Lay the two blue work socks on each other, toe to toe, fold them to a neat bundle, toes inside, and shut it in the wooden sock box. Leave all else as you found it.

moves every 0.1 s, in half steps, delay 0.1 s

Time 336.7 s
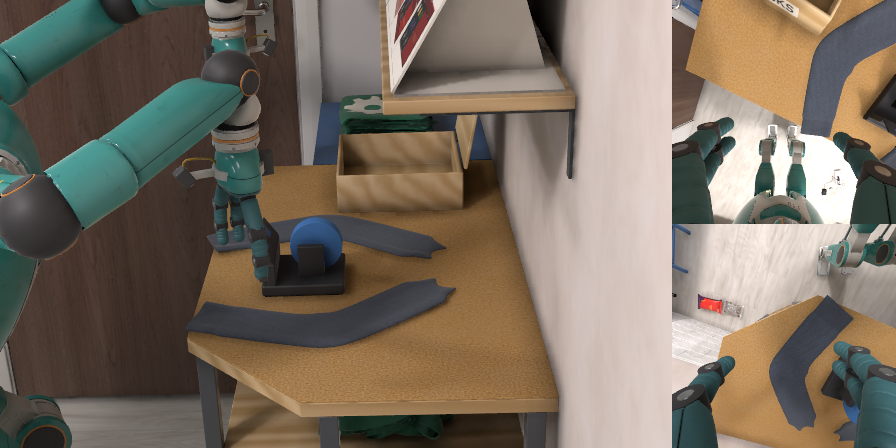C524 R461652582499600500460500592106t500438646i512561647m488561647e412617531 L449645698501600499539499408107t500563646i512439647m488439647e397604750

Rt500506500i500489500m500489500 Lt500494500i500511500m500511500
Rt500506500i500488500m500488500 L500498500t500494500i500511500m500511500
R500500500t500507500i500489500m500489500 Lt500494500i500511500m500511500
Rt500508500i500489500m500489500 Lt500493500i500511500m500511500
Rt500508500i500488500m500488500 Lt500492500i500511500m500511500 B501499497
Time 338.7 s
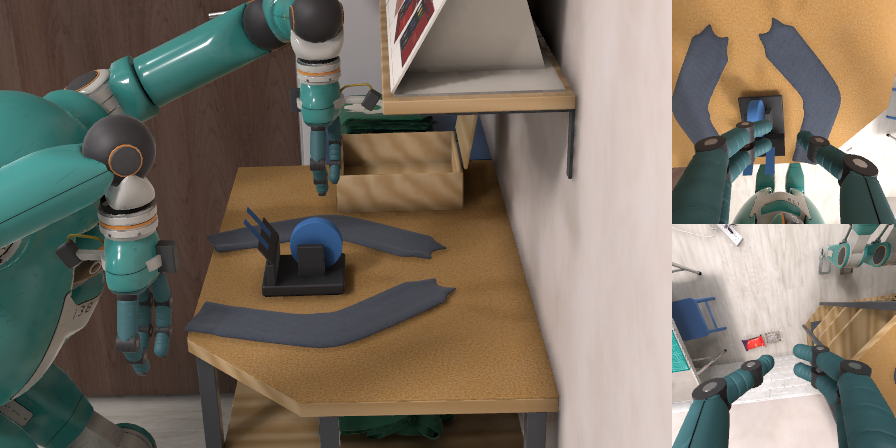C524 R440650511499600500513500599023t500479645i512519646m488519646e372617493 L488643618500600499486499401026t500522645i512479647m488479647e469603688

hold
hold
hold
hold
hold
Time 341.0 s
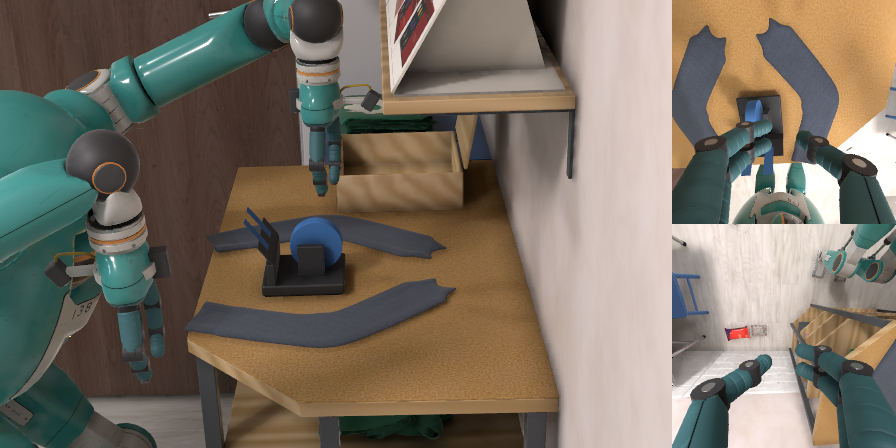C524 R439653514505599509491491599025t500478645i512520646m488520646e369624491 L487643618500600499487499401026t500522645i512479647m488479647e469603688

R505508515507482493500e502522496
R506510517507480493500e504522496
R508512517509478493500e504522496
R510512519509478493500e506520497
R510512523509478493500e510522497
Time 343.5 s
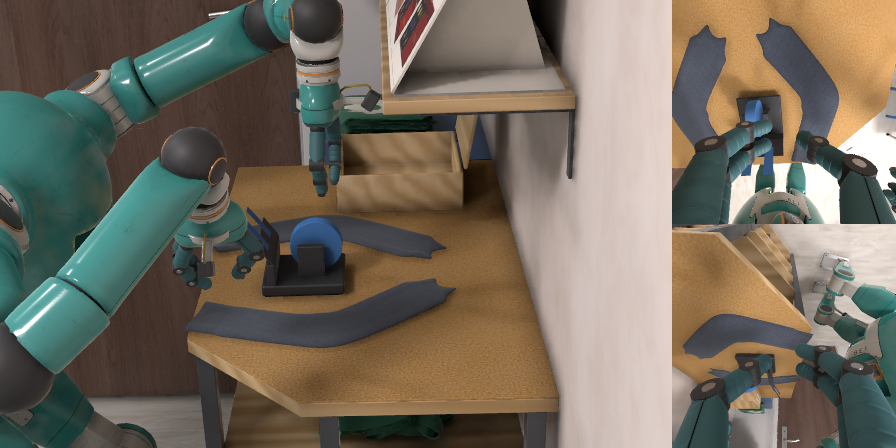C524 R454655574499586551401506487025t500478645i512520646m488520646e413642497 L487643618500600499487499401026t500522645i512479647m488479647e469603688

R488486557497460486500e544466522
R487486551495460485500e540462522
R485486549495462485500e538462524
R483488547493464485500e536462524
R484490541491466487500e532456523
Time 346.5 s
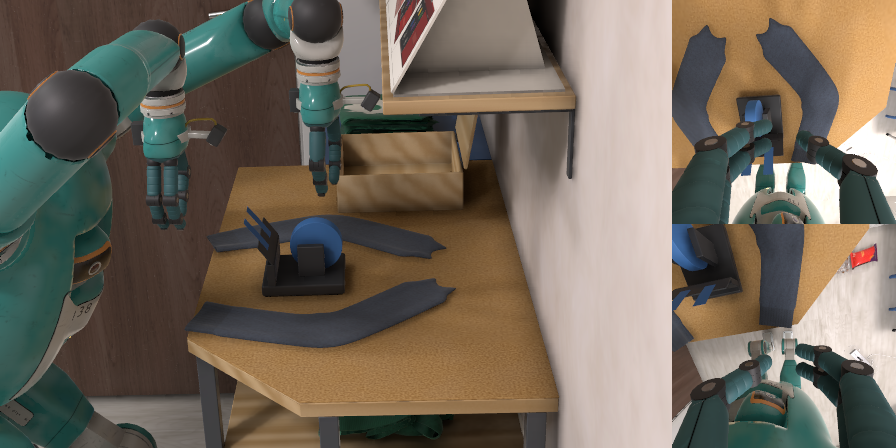C524 R436648601500600500485500401025t500478645i512520646m488520646e426586527 L487643618500600499487499401026t500522645i512479647m488479647e469602688

hold
R500500500
hold
hold
R501504510 L505510494500500498500
R503510526e530508523 L509522489500500496500
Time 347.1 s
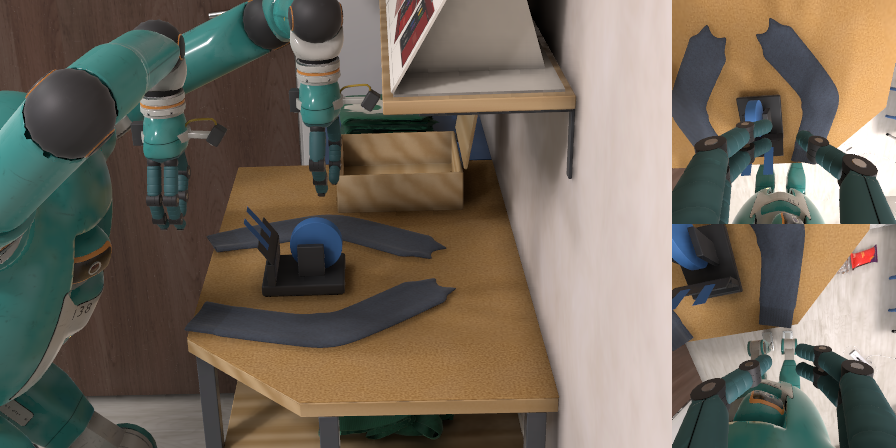C524 R436648601500600500486500401025t500478645i512520646m488520646e426586527 L488643618500600499487499401026t500522645i512479647m488479647e469602688

R507520549e558522546 L516544480499500494500
R511530571e567522569 L525564468497500490500
R515536588e560510586 L533576473497500488500
R515538594 L540576484499502488500
R515538596 L548568507499502490500
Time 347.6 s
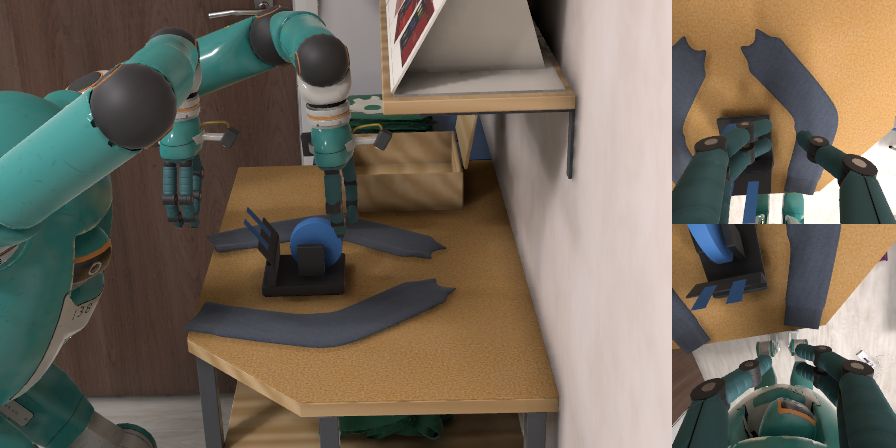C524 R439655619500600500486500401025t500478645i512520646m488520646e439590542 L494659612508600498487499401026t500522645i512479647m488479647e471608684

R515540596 L557560532499500492500
R515540596e526510599 L561552552
R515538596 L558544564498500498500
R515538594 L553530576500500500500
R515540594 L546518585502500504500
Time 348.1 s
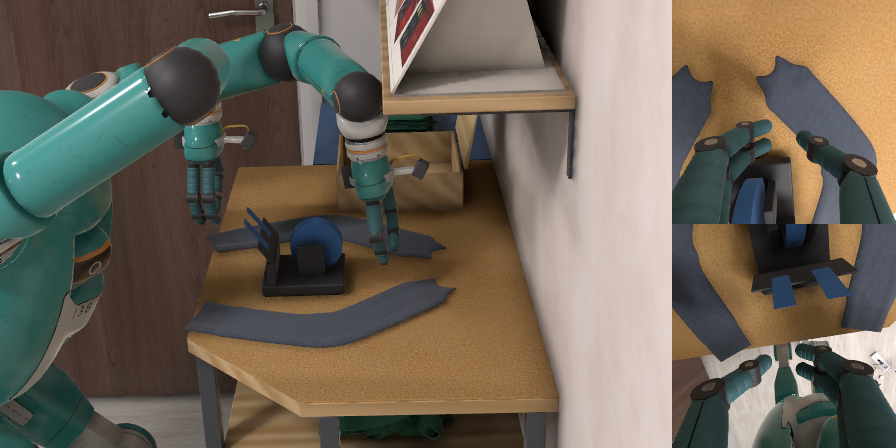C524 R443667648499600500486500401025t500478645i512520646m488520646e449595575 L511674626512599497486499401026t500522645i512479647m488479647e474618695

R515538592 L539508590501500508500
R513534588 L535506594503500512500
R509528569500500498500 L533504592503500512500
R507520547 L532502586503500510500
R504510524 L525500569501500508500
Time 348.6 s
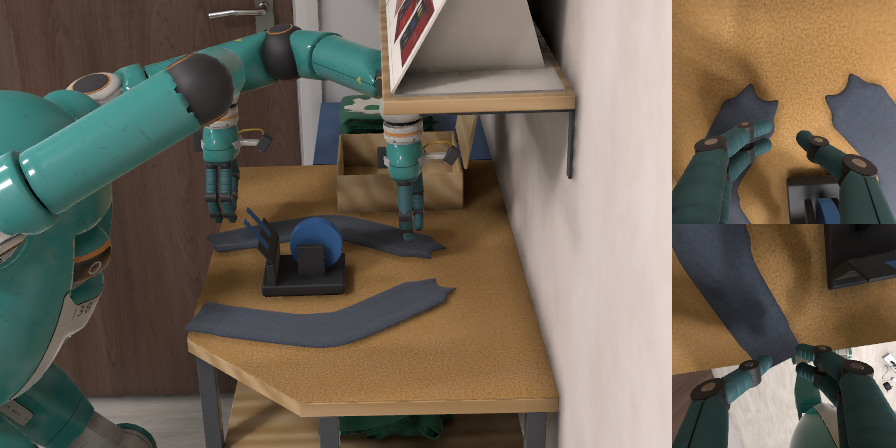C524 R446675668500600499486499401025t500478645i512520646m488520646e450601594 L520676649504600499486500401026t500522645i512479647m488479647e472621706

L517502548501500506500
R500500500 L510500525
hold
L500500500
hold
hold
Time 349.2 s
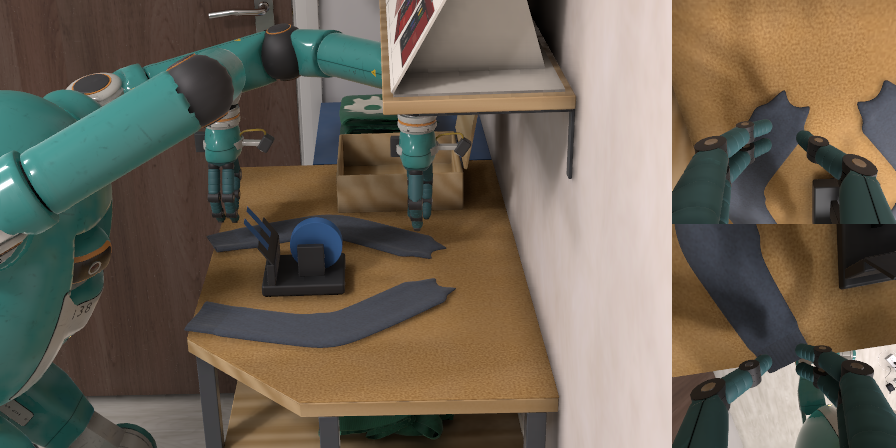C524 R447676670500600500486500401025t500478645i512520646m488520646e449603597 L523676658500600500486500401026t500522645i512479647m488479647e471622710

R498506498 L500504498
R496514496 L498512496500502500500
R495526493e502504498 L495522491
R493536491e504508496 L493532489
R493538491e506512497 L495536491
R495538491e506514499 L497532494500502500500
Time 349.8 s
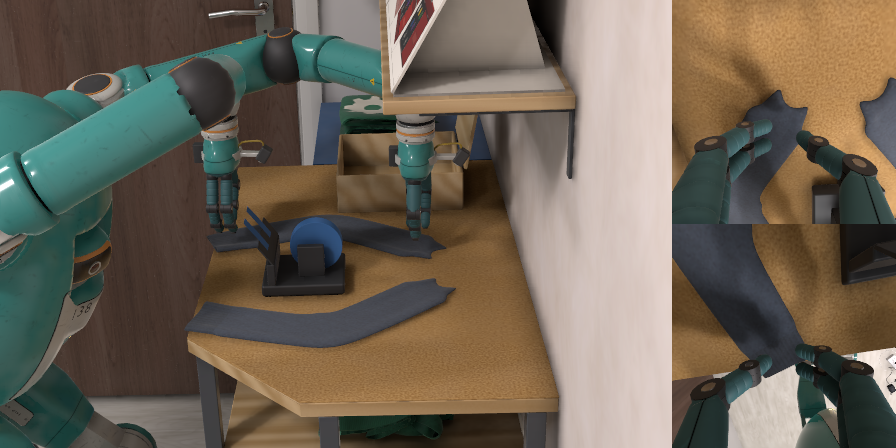C524 R445682668500600500486500401025t500478645i512520646m488520646e450605596 L522681656500600500485500401026t500522645i512479647m488479647e472624710

R496530496 L496526496
R498522498 L498522498
R500516500 L500516500
R500514500m500501501 L500510500
R500514500 L500510500
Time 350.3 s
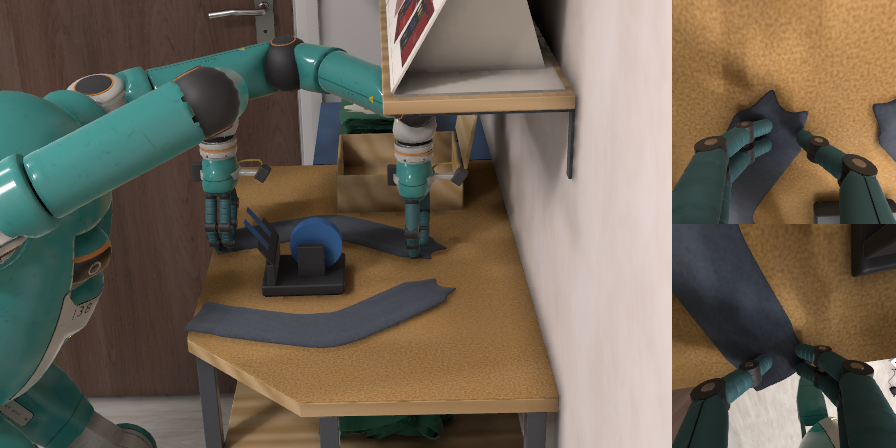C524 R445688667500600500486500401025t500478645i512520646m488521646e451607596 L522687655500600500484500401026t500522645i512479647m488479647e472627710

Rt500499501
Rt500500501
Rt500503499i500497499m500498500
Rt500507498i500494499m500495499 Lt500499500i500501500m500501500
R500512502t500516494i500488496m500488497 L500508502t500495500i500504500m500504500
R500508504t500524489i500481493m500481494 L501508506
R501504506t500524488i500480492m500479493 L501508506t500495500
R503502508t500517492i500485494m500484494 L501508506t500495500i500504501m500504501
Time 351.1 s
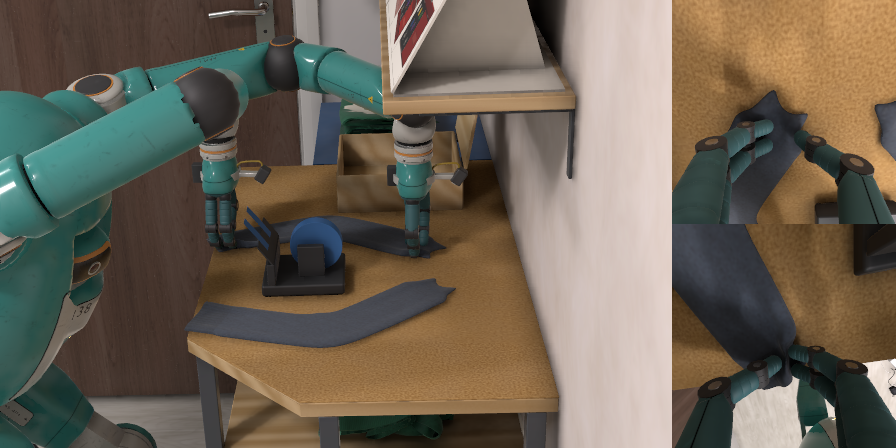C524 R445688668500600500486500401000t500496638i512508642m488509642e451607597 L522687656500600500485500401019t500518645i512482646m488482646e472627710

R501500508i500485495m500486495 L501508508t500495500
R501500508t500515492i500485494m500486494 L501508508t500495500i500504501m500504501
R501502508t500516491i500484493m500485494 L501508508t500495500i500504500m500504500
R501502508i500483492m500484493 L501508508t500495500i500504500m500504500
R501502508t500517490 L501508508t500495500i500504501m500504501
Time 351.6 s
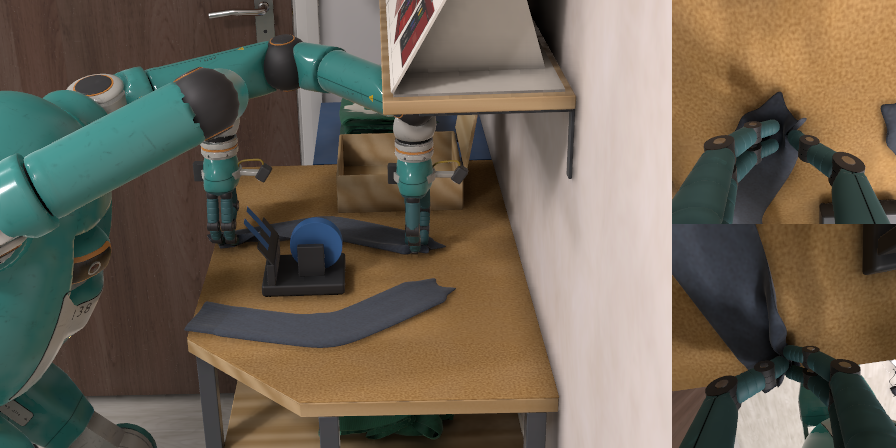C524 R445688670500600500486500401000t500497640i512507644m488508643e451608599 L522687657500600500485500401006t500511646i512488646m488488646e472627712

R501502508 L501508508t500495500i500503501
R503502508 L501508508t500494500i500504501m500504501
R503502506 L501508508t500494499i500504500m500504500
R502504504i500482491m500483492 L501508508t500493499i500505500m500505500
Lt500497499i500505500m500506500
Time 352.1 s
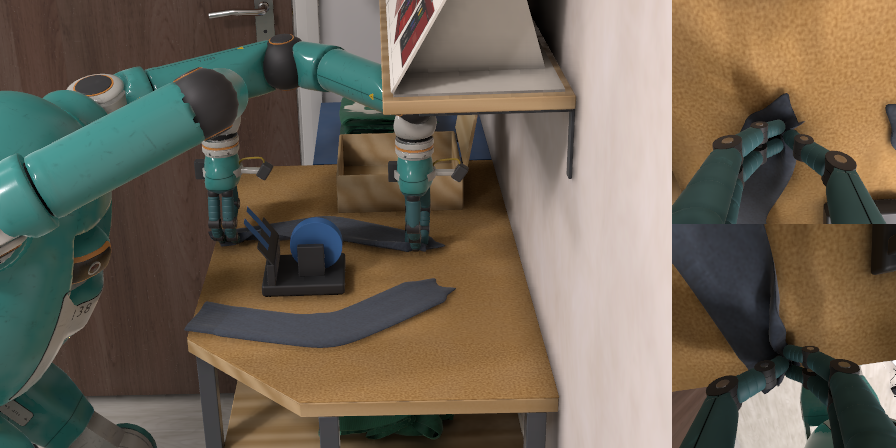C524 R445688671500600500486500401000t500496640i512507644m488507643e450608600 L522687659500600500484500401000t500508647i512493647m488492647e471627712

Li500506500
R502502502t500518489 Lt500493497i500503498m500503498
R502496504 L499504506500500498500t500480490i500511494m500512494
R503486506 L497492508501500492500t500469482i500519489m500520489
R505466511 L497472514500498484500t500466477i500524486m500525486
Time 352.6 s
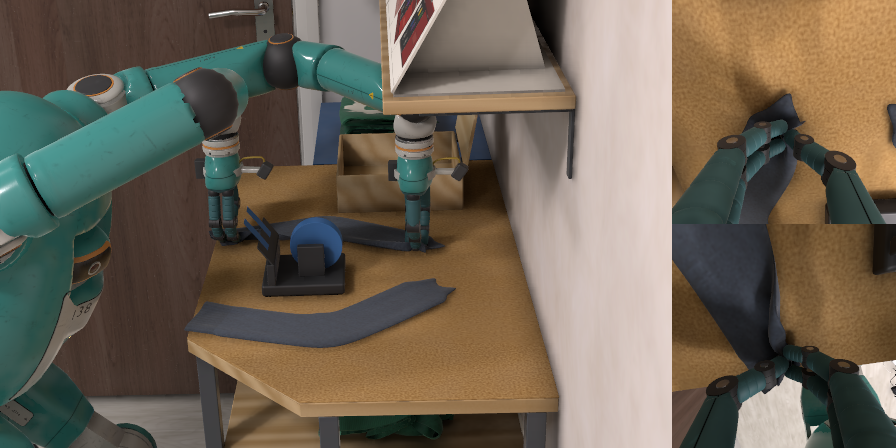C524 R445687672500600500486500401000t500496640i512507644m488507644e450608601 L522686660502600500484500401000t500507647i512496647m488495647e471626715

R507448515 L496450518498498476500i500524486e476466544
R502438516500498500500 L492438523499496472500e469460551
R495434514500496500500 L483434528497494472500t500469479e464464555
R481434508500490500500 L475432534494490475500
R468434501500486500500 L464432541494486479500
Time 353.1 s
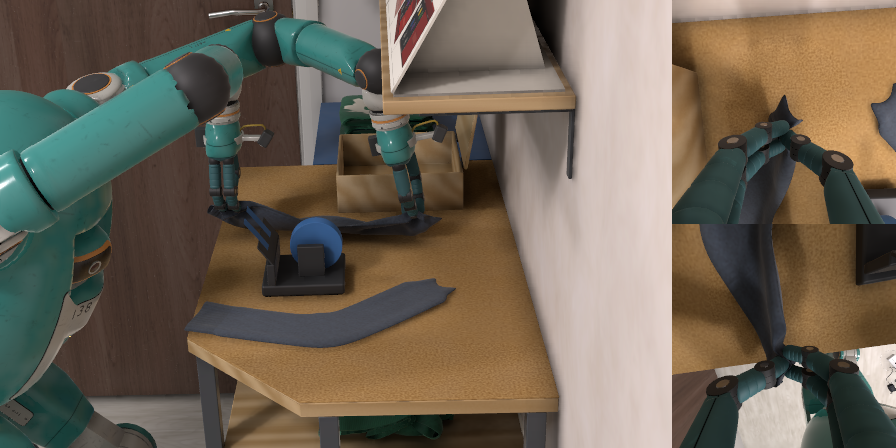C524 R445672675500600500489500401000t500496640i512507644m488507644e446601602 L520672666525597499489501401000t500503645i512497646m488495647e461617729

R458432498500482500500 L460432542494484483500
R456436496500482500500e492482495 L460436542493482485500
R464450494500486500500e498494496 L466450535495486489500t500479485i500514492
R476468496500490502500 L478466524497490494500t500480485
R488482499500494502500 L489482513498494496500
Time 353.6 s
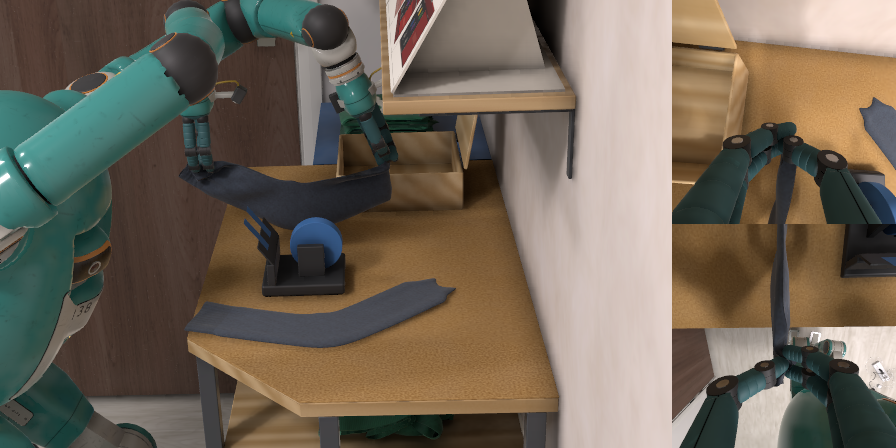C524 R435656675500600501503501400000t500496640i512507644m488507644e444596600 L510655676540592498503497400000t500495641i512505642m488497646e450612741

R496494500 Li500514491
hold
hold
R500500500
hold
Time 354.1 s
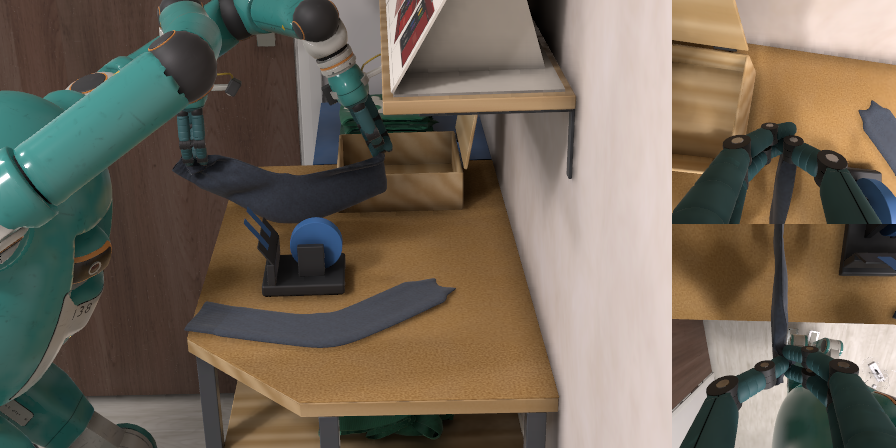C524 R434654674500600500505500400000t500496640i512507644m488507644e444596600 L509654677541591498505496400000t500495641i512505642m488497646e449612742

hold
hold
hold
hold
hold
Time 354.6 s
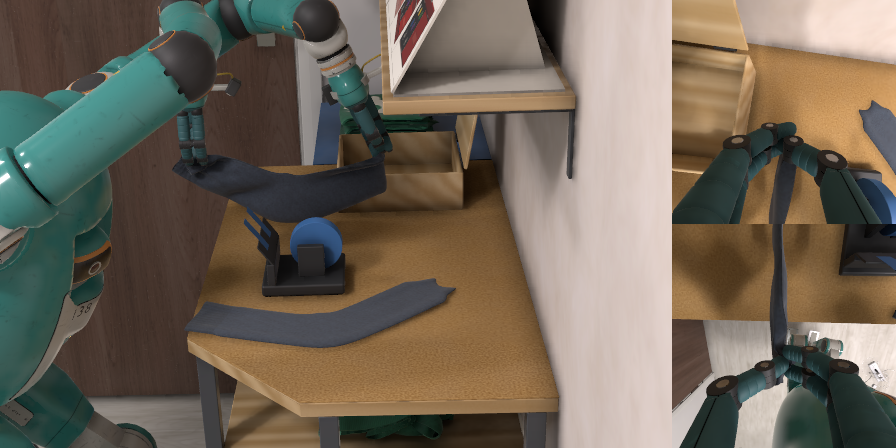C524 R434654674500600500505500400000t500496640i512507644m488507644e444596600 L509654678541591498505496400000t500495641i512505642m488497646e449612742

hold
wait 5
R495490489500496500500 L492490497498496500500
R488478475500492500500 L485476492498492500500
R481460454500488500500 L473458487496488502500
R474446439498482500500 L466446480492486501500
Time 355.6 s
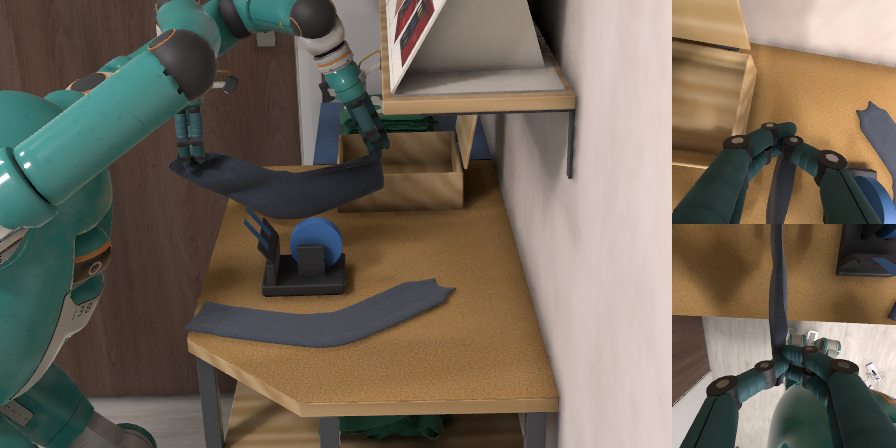C524 R432651671500600500509500400000t500496640i512507644m488507644e444593595 L507650677541591499509495401000t500495641i512505642m488497646e449610741

R469436431498480500500 L460438480492482499500
R467434426500478500500 L458434480492480499500e495466485
R467434424500478500500 L458434476492480501500
R470436423498480502500 L458436474492482501500
R478444417498482502500 L467442465492484501500
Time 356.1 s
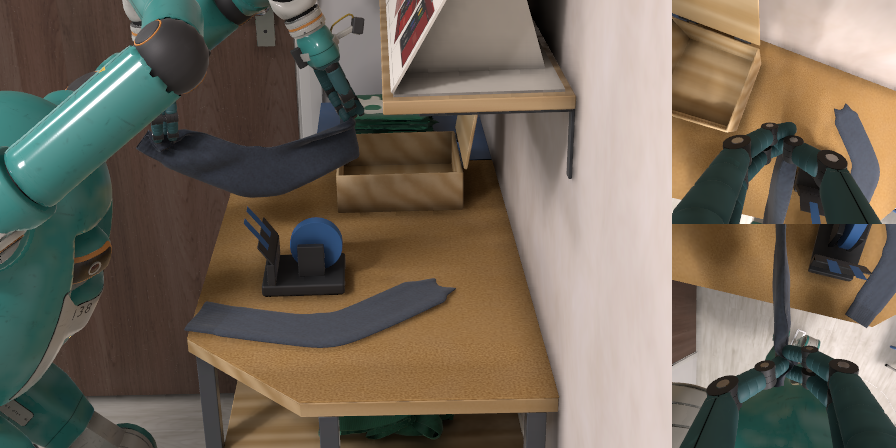C524 R425635653501600501527501404000t500496640i512506644m488507644e444587581 L497635672541591499524488404000t500495641i512505642m488497646e448603738

R487454412500484502500e492488423 L477452451492486501500
R497462405500488502500 L488462435494488501500
R504470402498490500500 L496472423496490500500
R508480398498490500500 L500480418498492500500
R510486399498490502500 L500486418498492500500
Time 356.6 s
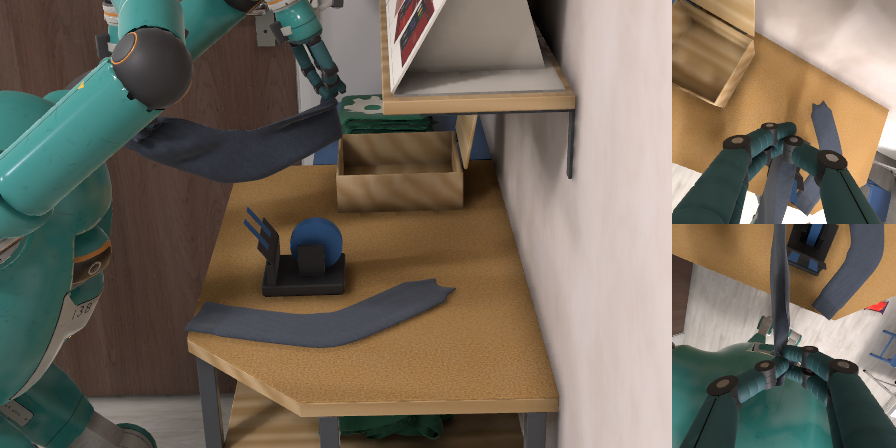C524 R422622625501600501541500409000t500497640i512506644m488507644e441586554 L491622654541591498537482409000t500495641i512505642m488497646e456594721

R510494399500492502500e481526406 L500496418496492500500e519478428
R510502399500492500500 L502504418496492500500e515482431
R514516403498494500500 L506518418
R519532411e459534407 L514534419498498500500
R522548418e449536408 L522548420
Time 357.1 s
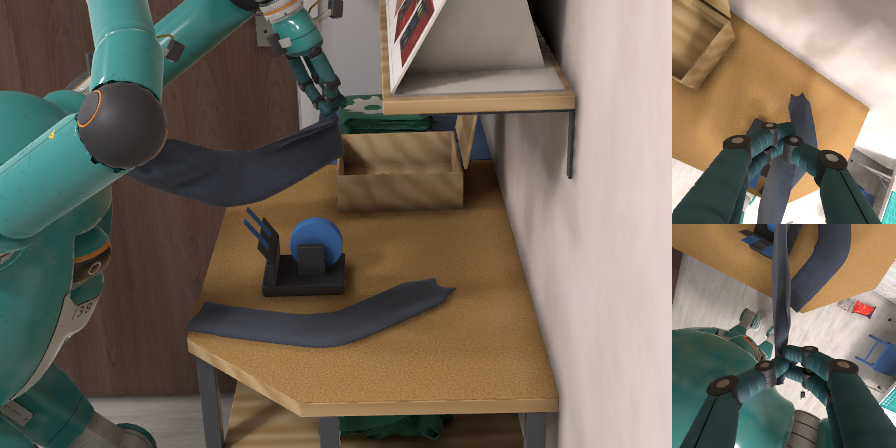C524 R426624597500600500547500412000t500497640i512506644m488507644e434596527 L492623632540592499542480412000t500495641i512505642m488497646e461591701

R524556424e454546419 L526558420500500498500
R531558433500504500500 L532560421502504496500
R536554441500508500500 L540556424503508494500
R541548454498512500500 L550550427505512490500
R546544464498516498500 L557544429507514487500
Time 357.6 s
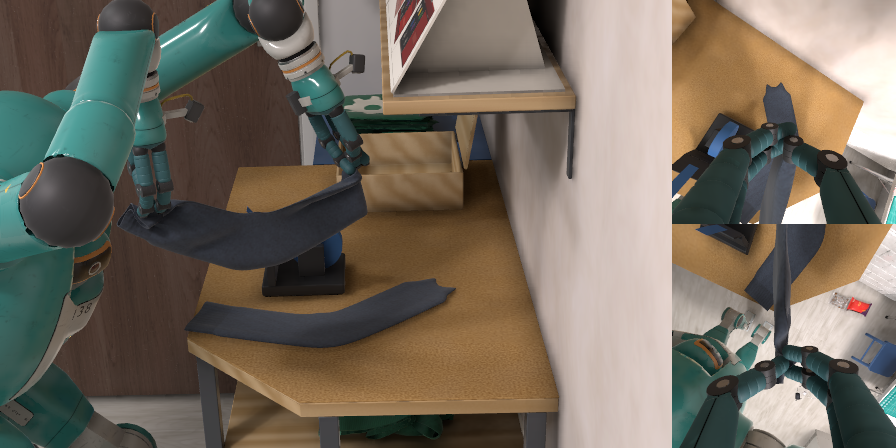C524 R433638580499600501544501410000t500497640i512506644m488507644e424607511 L500637612542591499540481410000t500495641i512505642m488497646e466597684

R549540471500518498500 L562540428508516485500
R549540473500518500500t500518489 L563540428508516485500
R551540475500518500500 L563538430508516485500
R548538479500518498500 L561540436507516487500
R537540494500516498500 L550542459507514493500
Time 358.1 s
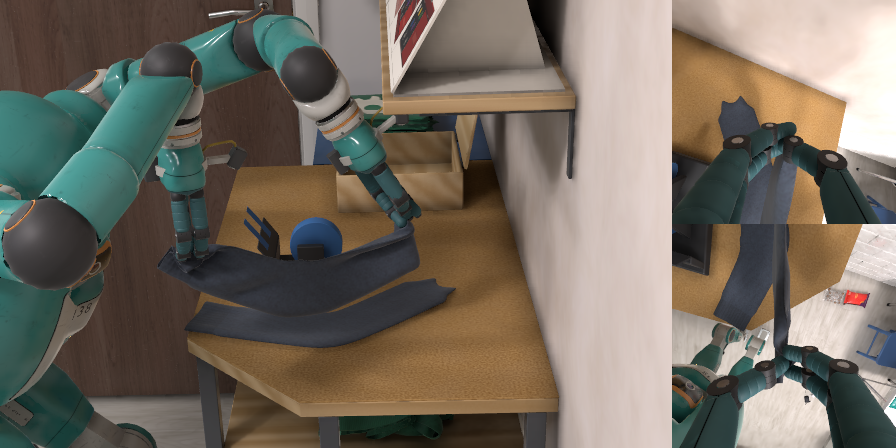C524 R446649571499600500529500404000t500497640i512506644m488507644e421615506 L517648592553585499525484404000t500495641i512505642m488497646e466605663

R525544513500512500500 L536542485504512498500
R510550537498506500500i500482491e531512515 L518546520503508510500
R499552554 L504550545502502522500
R492552558m500483492 L496552556501500528500
R490556555 L495556554501500532500
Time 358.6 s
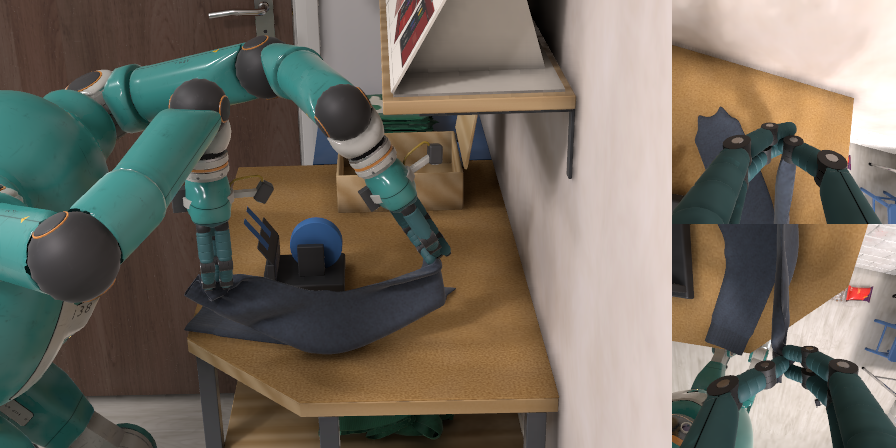C524 R451663579500600499520499402000t500497640i512506644m488506644e430621510 L525663592545589499518490402000t500495641i512505642m488497646e469615662

R491556551t500519489 L493554552501500532500
R491552549m500483491 L493552550501500530500
R491550549502502500500 L493548550500500524500
R491546547i500481490 L493546548500500516500
R492538543500502500500t500519488m500482491e533516535 L494536544501502506500
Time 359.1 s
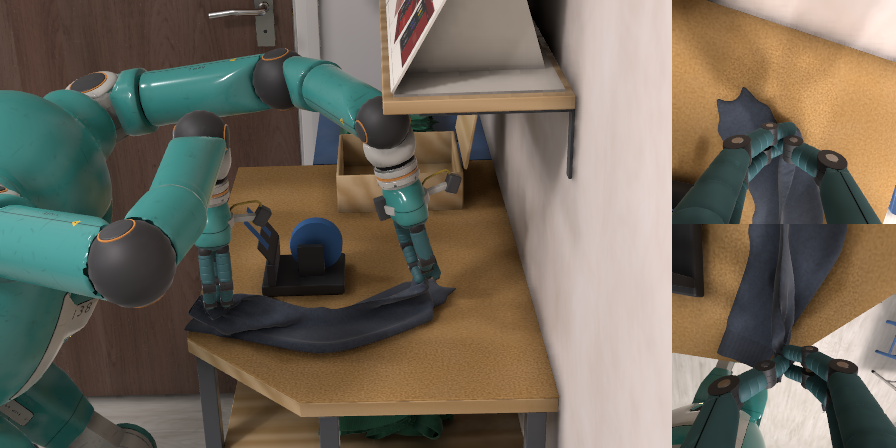C524 R449677591500600500520500402000t500497641i512507645m488506644e440627518 L523676605522598499519495402000t500495641i512505642m488497646e473622670

R492528541e530508539 L494526540500504496500
R495518532500504498500 L495516532501504492500
R496510520 L496506522501502492500
R497504508
L500500502
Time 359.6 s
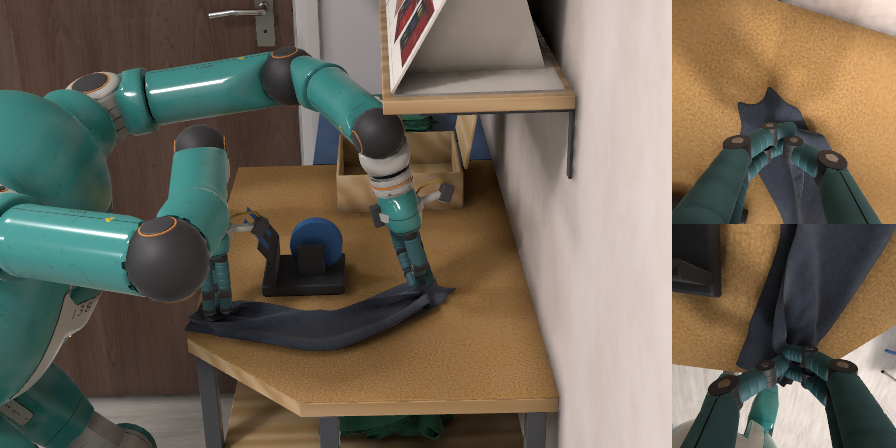C524 R447684601500600500517500401000t500497641i512507645m488506644e447630527 L521682615524597499516495401000t500495641i512505642m488497646e475624682

hold
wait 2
R500500502 L500500502m500522487
R500500504t500513493i500487494m500488494 L500502504500500498500t500489491i500507495m500515491
R499502506t500497500i500501499m500501499 L499502506t500508500i500490501m500498497
R499502508t500484504i500512502m500512502 L499502508t500524504i500481503m500485500
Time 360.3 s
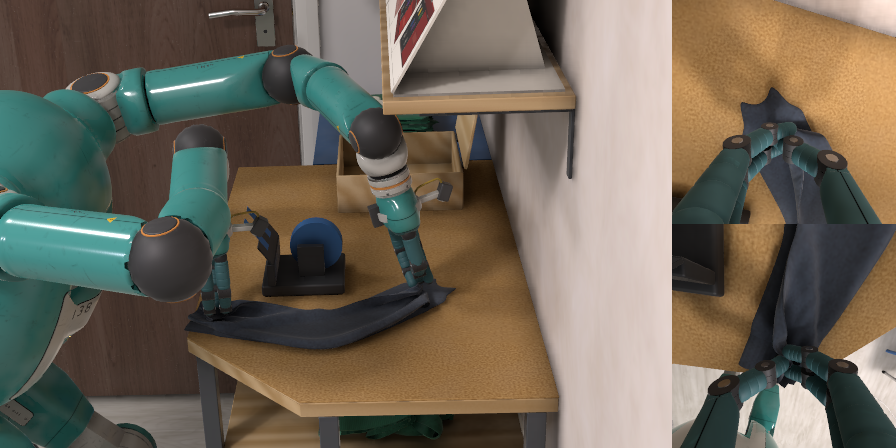C524 R447684602500600500517500402000t500497641i512507645m488507644e447630528 L521682615525597499516495401000t500495641i512504642m488497646e475624683

R499502510t500482505i500514502m500514502 L499502510t500524505i500480505m500481502
R499502512t500484504i500512502m500512502 L497502512t500529506i500478506m500479503
R496502518t500493502i500506501m500506501 L496500518t500518505m500491502
R496500524t500498500i500502500m500502500 L496500524t500505501m500498500
R495498532t500501500 L495502532
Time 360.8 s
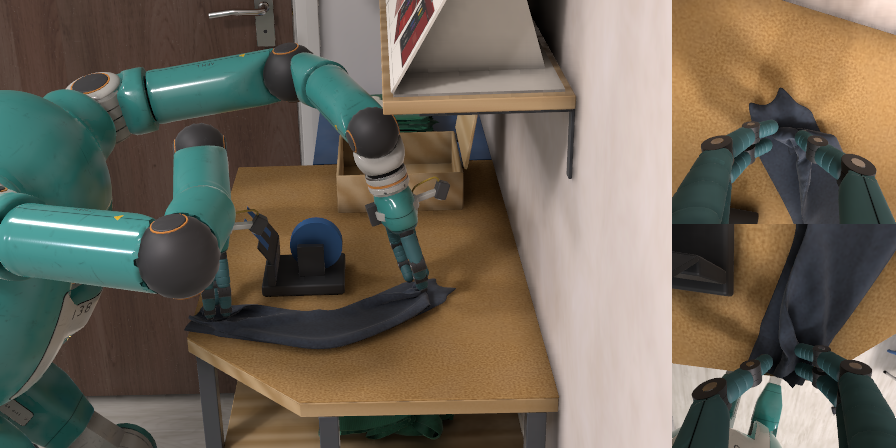C524 R447684605500600500517500402025t500478646i512520647m488520646e449630531 L520683619525597499516495401024t500523646i512483646m488479647e475623686

R494496536 L494500540t500498500
R495482532 L494490538
R496468522500502500500 L495478532e493480531
R504458504500506500500 L494462521500498502500
R515456489502512500500 L492452517498494502500
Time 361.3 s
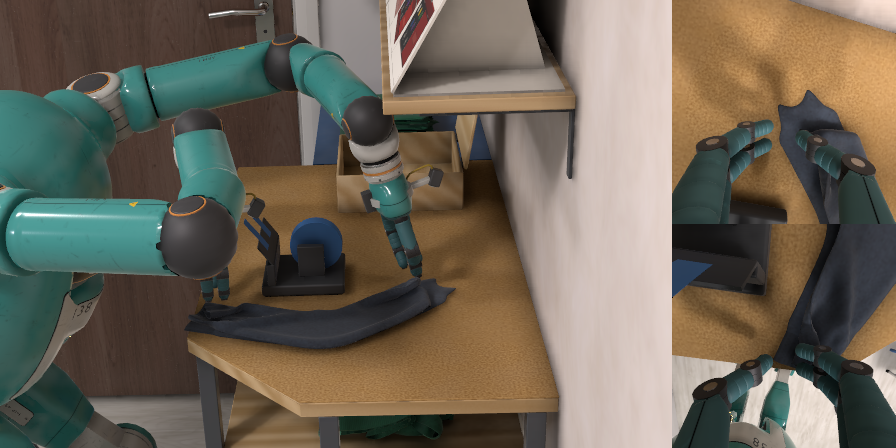C524 R445681613500600500516500401024t500479646i512520647m488520646e453628539 L519681628525597499517495402024t500521646i512480646m488479647e474621696

R529462473502522500500 L484456522498484504500
R536472461500530502500 L475464530498476504500
R542476458500534500500 L466468537496470504500
R545478456502534500500 L464472541493466505500
R545480456502536500500e474486463 L462476540493466507500
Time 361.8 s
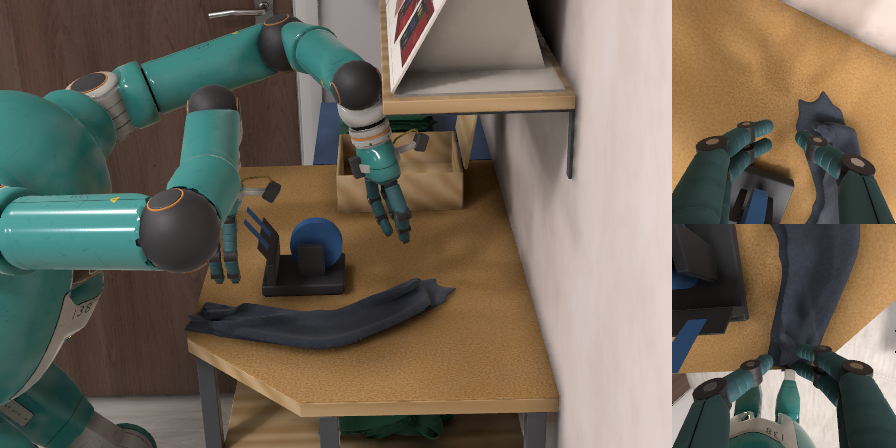C524 R453671605500600501494501400024t500479646i512520647m488520646e449623532 L513670635523597500533492406024t500521646i512480646m488479647e471615703

R546484458500536500500 L462478536495466508500
R548490467500536500500 L463478528495464508500
R547496477500536500500 L466480519495464508500
R546500486500536500500 L467482511495466508500
R547504493500536498500 L467484507495466510500
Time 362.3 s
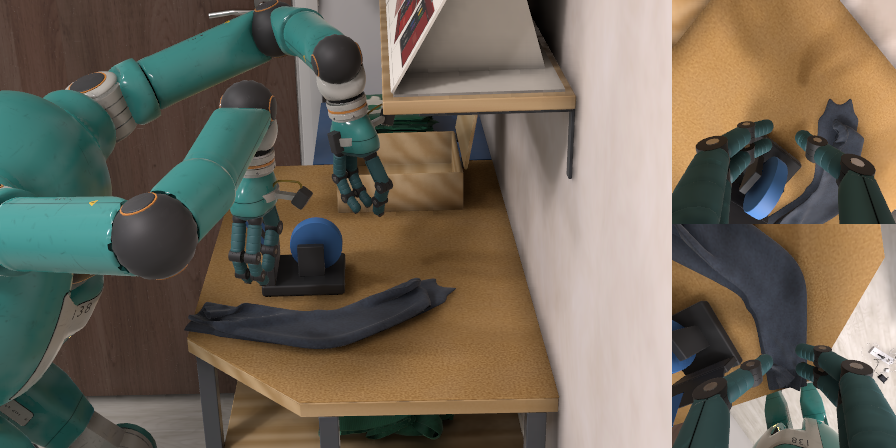C524 R466667596500600502461501408024t500479646i512520647m488520646e444622525 L502663644516599501563491423024t500521646i512480646m488479647e468612713

R547506495500536498500 L466486503495464510500e491482505
R547506495500536500500 L466484501495464508500
R545506496500536500500 L466482495497466508500
R542508498500536498500 L467482491497466508500
R542512502500536498500 L469480485497464508500
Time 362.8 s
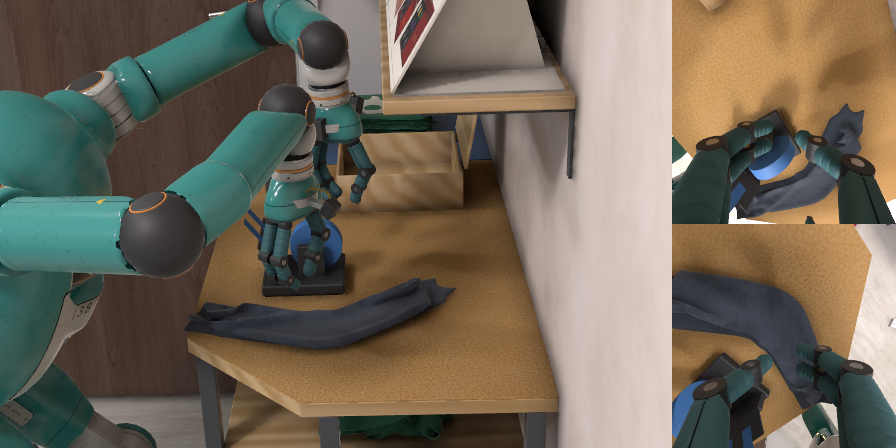C524 R479669594500600502432501427024t500479646i512520647m488520646e446623527 L493659645508600501585494448024t500521646i512480646m488479647e466608714

R540512506498536500500 L468480483497464508500
R537514510498534502500 L470482481497466506500
R537514510500534500500 L472484483497470506500
R535512510500534500500 L477488486500478504500
R531512507500532500500 L487490491500484502500
